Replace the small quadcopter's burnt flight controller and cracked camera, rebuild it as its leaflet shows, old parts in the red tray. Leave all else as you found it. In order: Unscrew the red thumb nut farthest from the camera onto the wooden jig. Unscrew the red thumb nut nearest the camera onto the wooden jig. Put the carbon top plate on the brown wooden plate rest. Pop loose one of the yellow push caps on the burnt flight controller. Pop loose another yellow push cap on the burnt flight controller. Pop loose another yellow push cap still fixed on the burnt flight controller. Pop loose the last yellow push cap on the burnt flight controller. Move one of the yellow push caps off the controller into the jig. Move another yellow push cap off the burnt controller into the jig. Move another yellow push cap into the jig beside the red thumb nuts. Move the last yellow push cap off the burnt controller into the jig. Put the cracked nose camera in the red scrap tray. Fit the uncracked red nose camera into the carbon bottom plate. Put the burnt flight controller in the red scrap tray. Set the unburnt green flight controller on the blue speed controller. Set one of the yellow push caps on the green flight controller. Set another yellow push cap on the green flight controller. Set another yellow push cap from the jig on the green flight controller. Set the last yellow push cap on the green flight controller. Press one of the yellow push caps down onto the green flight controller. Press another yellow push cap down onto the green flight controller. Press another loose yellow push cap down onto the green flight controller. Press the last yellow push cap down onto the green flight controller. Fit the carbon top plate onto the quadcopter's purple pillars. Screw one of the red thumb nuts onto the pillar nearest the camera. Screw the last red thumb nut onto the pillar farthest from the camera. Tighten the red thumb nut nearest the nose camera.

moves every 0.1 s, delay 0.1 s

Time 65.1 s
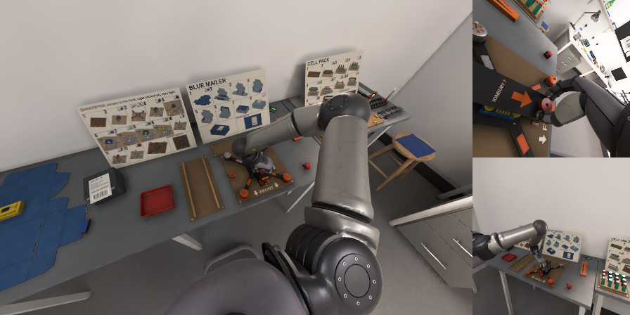C556 R529653332500600501599500486031t513517604i520561605m506561605r492534555e557560311 E478555

R498499498500581500500
R498499499500581500500
R498499498500581500500
R499499499499580500500t500504500i500496500m500496500
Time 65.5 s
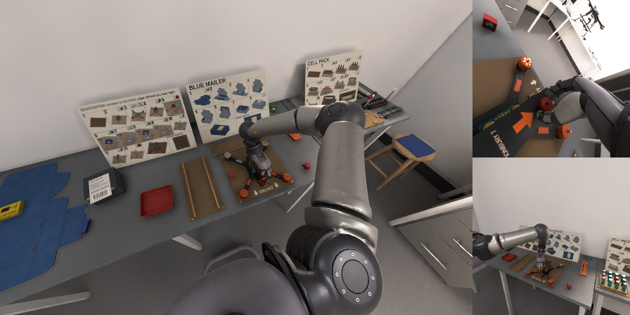C556 R529653331500600501553501415031t513517604i520561605m506561605r492534555e559566312 E478555

R499499499499571500500t500505500i500495500m500495500
R499499499499558500500i500495500m500495500
R499499499500538500500t500504500i500495500m500495500
R499499499500521500500t500499500i500495500m500495500
